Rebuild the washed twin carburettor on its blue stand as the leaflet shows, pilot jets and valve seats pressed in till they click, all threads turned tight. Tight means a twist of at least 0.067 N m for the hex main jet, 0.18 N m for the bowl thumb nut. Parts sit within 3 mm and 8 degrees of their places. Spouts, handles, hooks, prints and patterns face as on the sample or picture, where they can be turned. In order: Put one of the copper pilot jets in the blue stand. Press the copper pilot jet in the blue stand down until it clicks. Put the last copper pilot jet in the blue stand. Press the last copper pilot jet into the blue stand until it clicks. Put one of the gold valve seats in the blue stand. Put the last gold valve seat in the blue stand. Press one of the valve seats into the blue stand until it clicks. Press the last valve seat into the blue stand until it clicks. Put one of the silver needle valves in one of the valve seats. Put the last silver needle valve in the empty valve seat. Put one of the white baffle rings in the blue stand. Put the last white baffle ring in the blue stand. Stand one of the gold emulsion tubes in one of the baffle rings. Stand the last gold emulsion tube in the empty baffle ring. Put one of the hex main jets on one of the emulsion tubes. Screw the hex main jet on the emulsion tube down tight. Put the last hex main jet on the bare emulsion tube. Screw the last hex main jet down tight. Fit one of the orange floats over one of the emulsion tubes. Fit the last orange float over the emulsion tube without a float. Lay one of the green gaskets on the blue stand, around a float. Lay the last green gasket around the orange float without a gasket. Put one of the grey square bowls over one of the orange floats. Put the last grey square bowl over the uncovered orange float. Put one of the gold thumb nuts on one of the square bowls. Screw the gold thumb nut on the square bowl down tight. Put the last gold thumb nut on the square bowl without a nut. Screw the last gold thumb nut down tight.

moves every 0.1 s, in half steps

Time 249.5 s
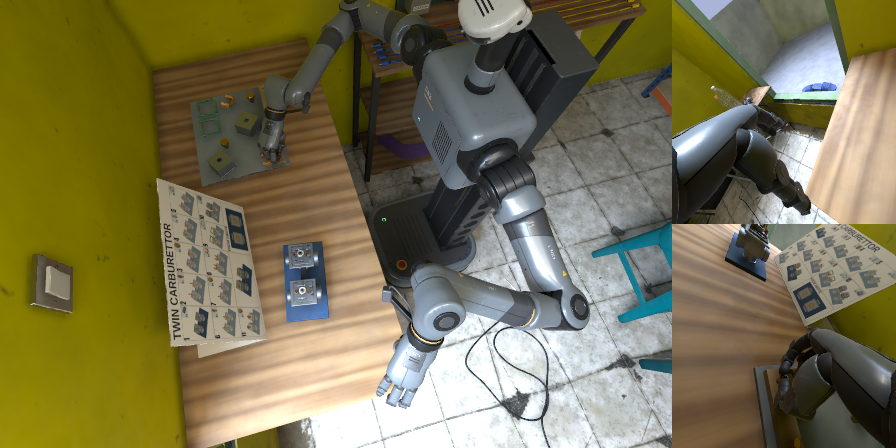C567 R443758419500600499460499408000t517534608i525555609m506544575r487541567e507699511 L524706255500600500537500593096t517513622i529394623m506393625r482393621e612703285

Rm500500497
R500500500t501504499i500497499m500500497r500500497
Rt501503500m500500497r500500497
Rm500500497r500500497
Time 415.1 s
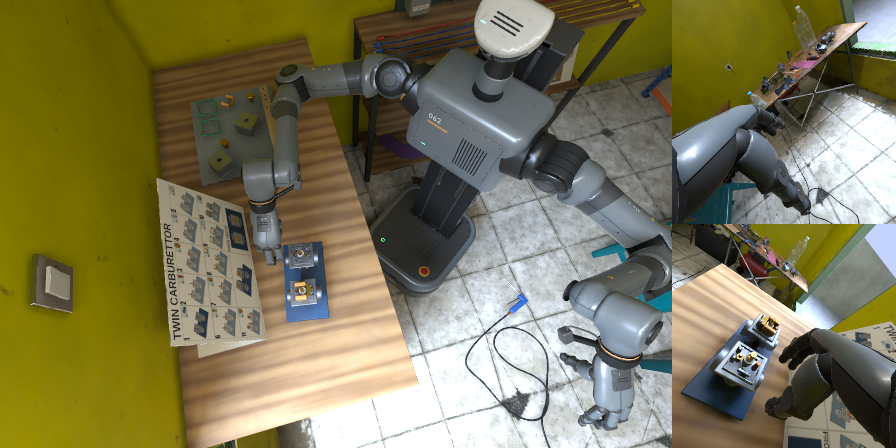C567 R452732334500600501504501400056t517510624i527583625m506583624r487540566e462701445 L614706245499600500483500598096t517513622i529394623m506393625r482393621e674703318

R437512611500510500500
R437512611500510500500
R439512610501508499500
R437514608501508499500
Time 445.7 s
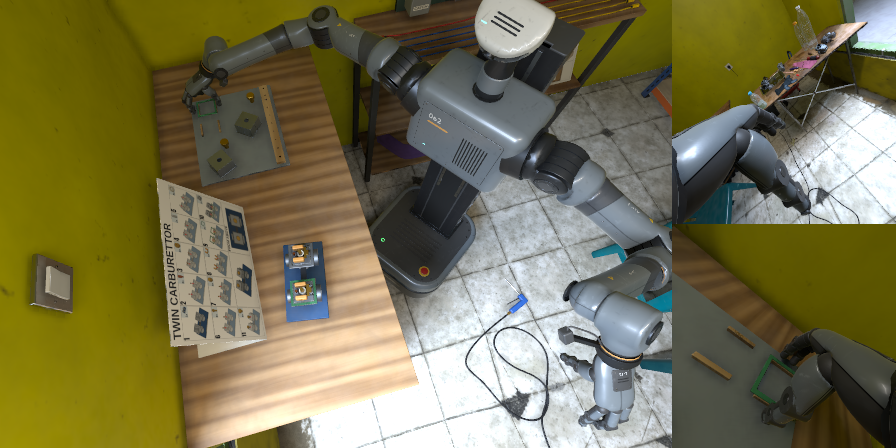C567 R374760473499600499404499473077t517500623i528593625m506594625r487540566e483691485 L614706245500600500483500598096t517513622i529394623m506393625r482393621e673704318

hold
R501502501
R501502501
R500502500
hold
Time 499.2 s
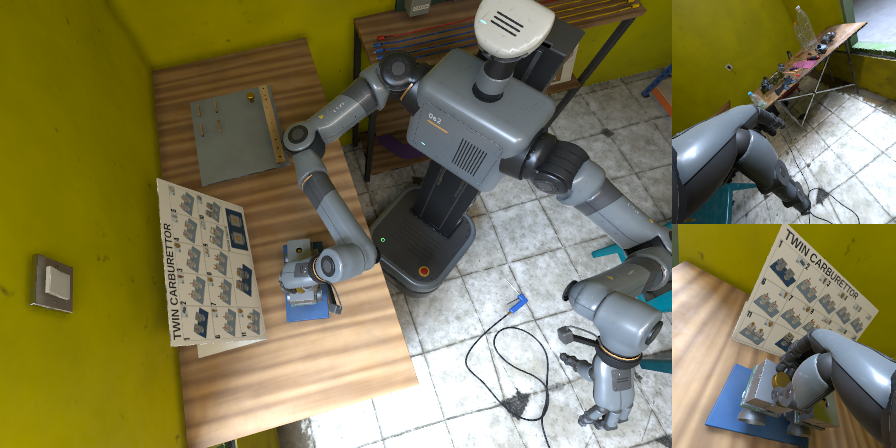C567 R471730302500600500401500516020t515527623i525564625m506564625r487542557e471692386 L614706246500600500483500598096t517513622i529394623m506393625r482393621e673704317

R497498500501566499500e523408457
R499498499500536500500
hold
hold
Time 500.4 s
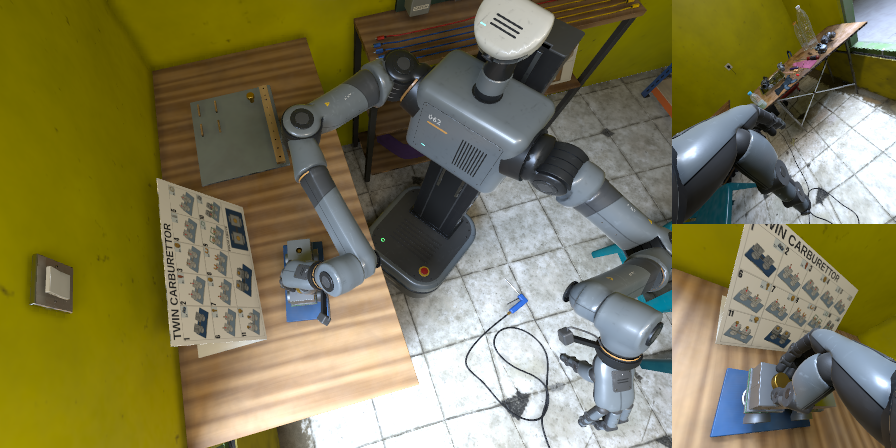C567 R471729302500600500403500524023t516525623i525565625m506566626r487542557e472675383 L614706245500600500483500598096t517513622i529394623m506393625r482393621e673704317

R503498500501406499500t500498500i500502500
R503502503501396499500t500497500i500503500m500502500
R501502501499390499500t500498500
R501500501499390499500t500501500
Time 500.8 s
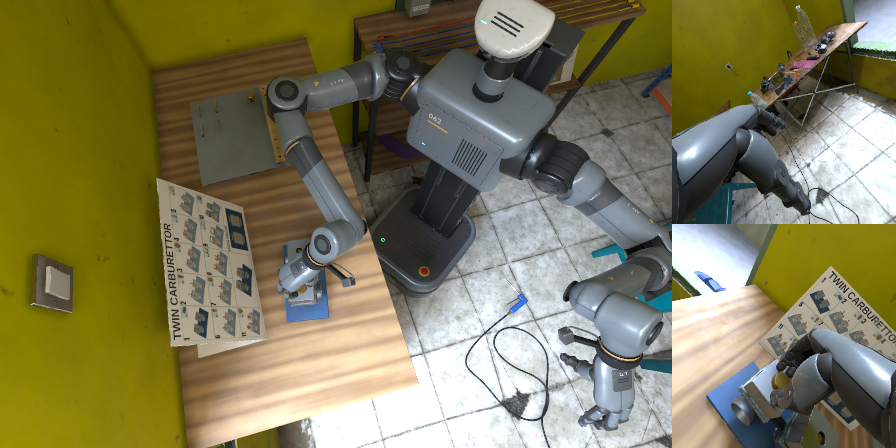C567 R472730302500600501414501448028t516523623i525567625m506568626r487542557e463671400 L614706245499600500483500598096t517513622i529394623m506393625r482393621e673704318

R500496503499392499500i500502500m500502499r500499503
R497494503499392499500t501501500r500499505e481496576
R496496501497400500500m500501499r500499505
R496498501496408498500r500499506
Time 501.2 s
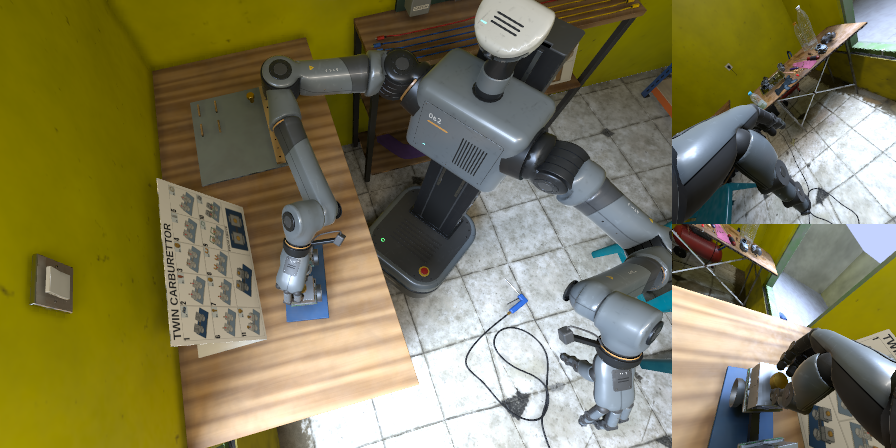C567 R472729303499600501476500403028t516524623i526569625m506569624r487541562e459670415 L614706245499600500483500598096t517513622i529394623m506393625r482393621e673704318

R497500500499414499500
R496500498500418500500r500500503
R499500499500418500500
R499500501500416500500r500500501
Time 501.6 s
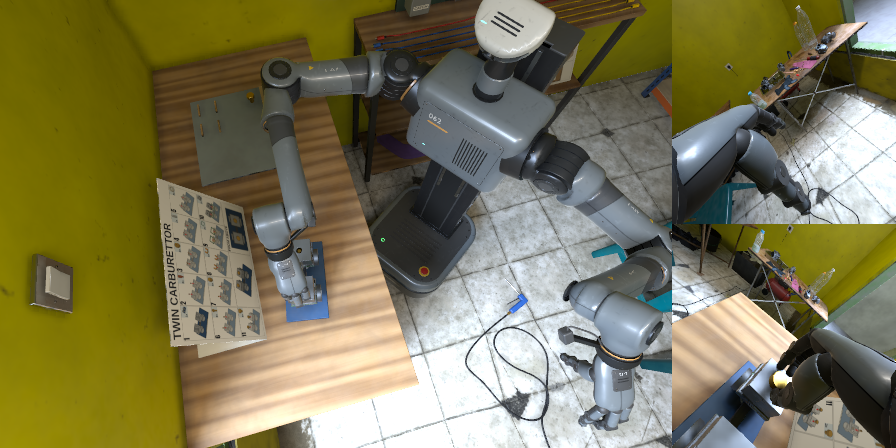C567 R471729303500600500538500408028t516525623i526569625m506569624r487541566e459671415 L614706245499600500483500598096t517513622i529394623m506393625r482393621e673704318

R500500500500410500500
R500502500503404500500
R501504501503396500500
R501504501500396500500
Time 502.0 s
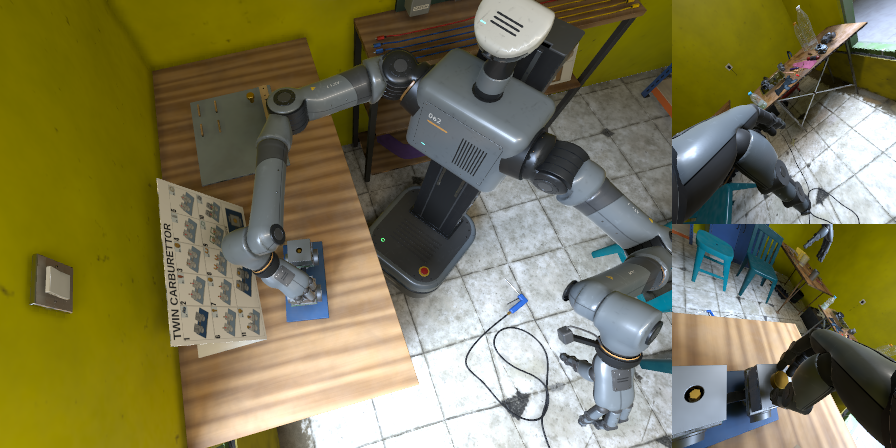C567 R471730303501600500591499458028t516525623i526569625m506569624r487540567e463679400 L614706245500600500483500598096t517513622i529394623m506393625r482393621e673704318

R500504500501410501500
R501502501501434501500
R501500501501468501500
hold
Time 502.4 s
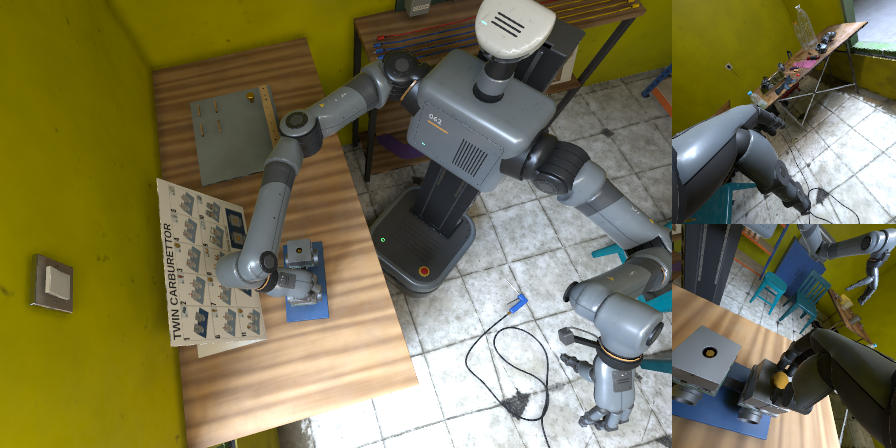C567 R471730302501600499600499496028t516524623i526569625m506569624r487540567e471681384 L615707245500600500483500598096t517513622i529394623m506393625r482393621e673704318

hold
hold
hold
hold
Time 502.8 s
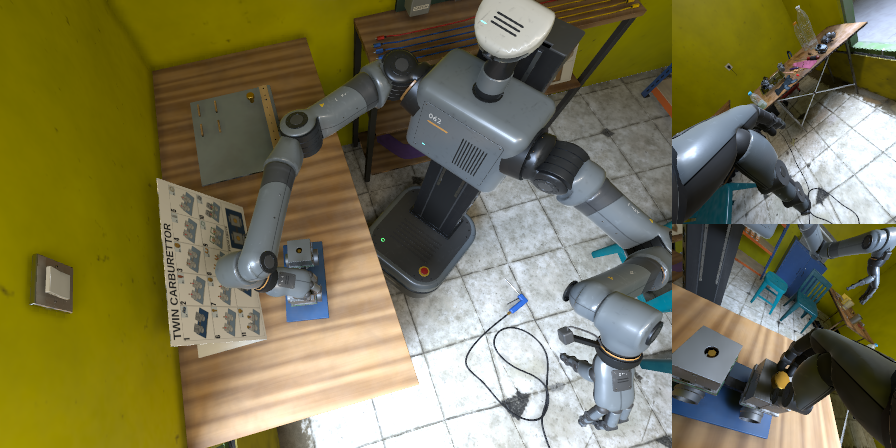C567 R471730303501600500600499496028t516524623i526569625m506569624r487540567e471681384 L614706245500600500483500598096t517513622i529394623m506393625r482393621e673704318

R501500501501504501500t500505500i499494500m500496500
R501500501501512501500e488492514
R500500500500542500500t500501500i499494499m500495500
R501500499499574499500t501499500i500498499m500495500
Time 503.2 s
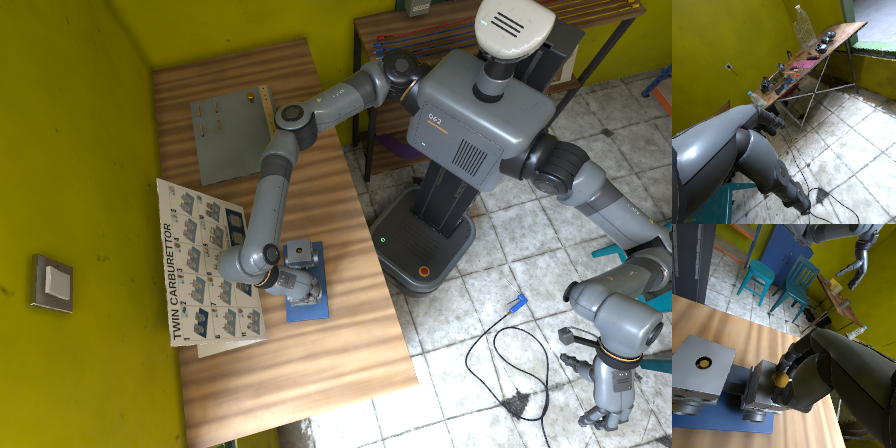C567 R471730303500600501596501474023t516525624i525565625m506565624r487540567e468680389 L614707245499600500483500598096t517513622i529394623m506393625r482393621e673704318

R501500501499594499500t501499500m500495500e450490602
R500500500500604500500t501502500i500499500m500501500
R499498499499600499500t501507499i500497500m500499499r500500499
R496496498496592498500t501510498i500495499m500496498r500500497e485452569
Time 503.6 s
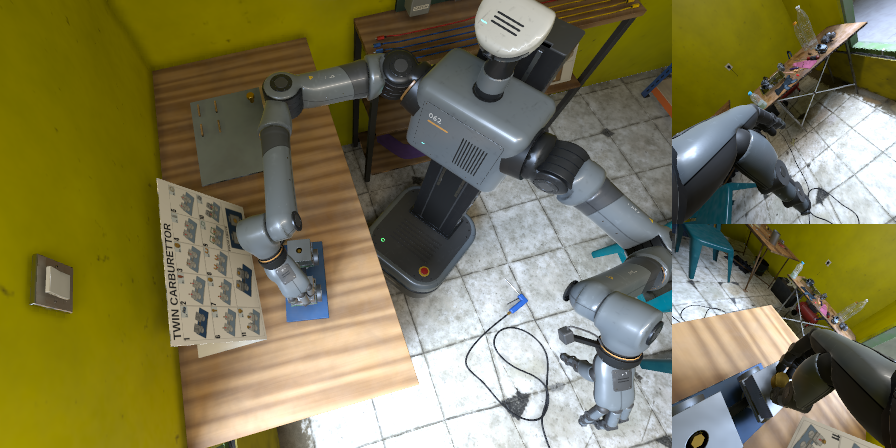C567 R472730303500600501554501416022t517526624i525565625m506564625r487540566e460676408 L614706245499600500483500598096t517513622i529394623m506393625r482393621e673704318

R496494498497586500500t501511497i500494498m500494498
R497494500499582499500m500495498r500500497
R497494497497580500500i499493498r500500497e502466517
R497494497497582500500r500500497
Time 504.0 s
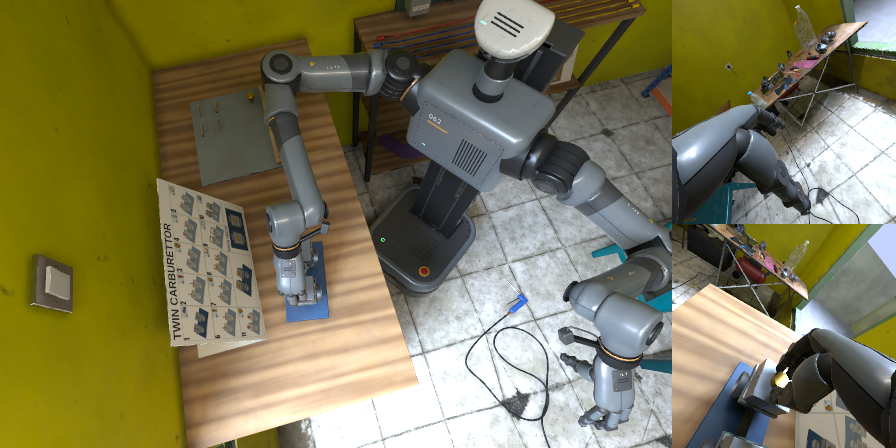C567 R471730302500600501496501400021t517526623i525564625m506563624r487540562e459667416 L614706245500600500483500598096t517513622i529394623m506393625r482393621e673704318

R499494499499586499500r500500497
R500496497499590499500
R499496496500600500500m500497499r500501497e510500452
R497496497500606500500
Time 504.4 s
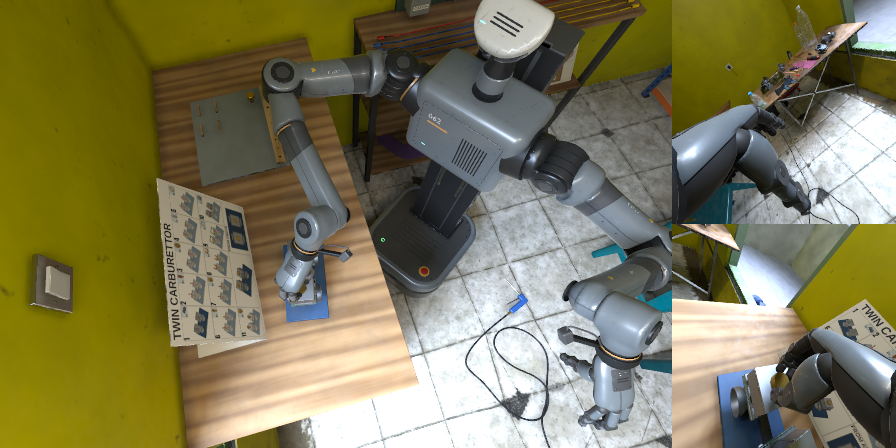C567 R471730302501600500431501428021t516526623i525563625m506563624r487541559e461667410 L614706245500600500483500598096t517513622i529394623m506393625r482393621e673704318

R500498497500608500500e528498416
R500500497501610501500t502512498i500495499r500501499
R500500497503610500500
R500500500503606500500e548512414
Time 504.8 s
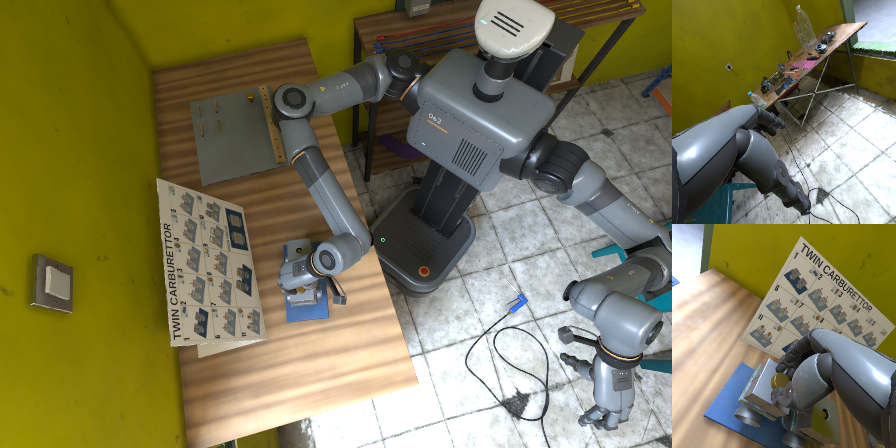C567 R471730302501600500400501501021t515526624i525563625m506563624r487542557e467668392 L614706245500600500483500598096t517513622i529394623m506393625r482393621e673704318

R500500500503596500500e550500425
R501500499501576499500e549482441
R501498499500544500500
hold
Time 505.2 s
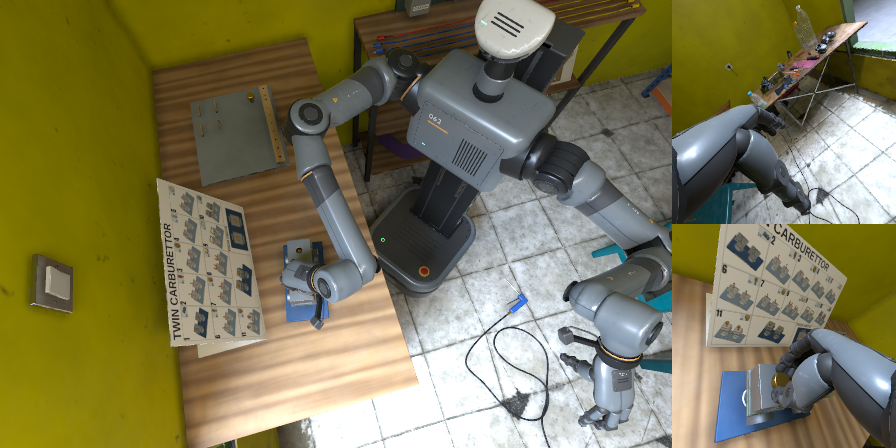C567 R471730302499600500411499545020t515527624i525564625m506564625r487542557e476667380 L614706245500600500483500598096t517513622i529394623m506393625r482393621e673704318

hold
R501498499501496499500t503507499i500496499m500497499
R501498499501486499500t501502500i500499500m500499500
R501498499501458499500t500499500i500501500m500501500
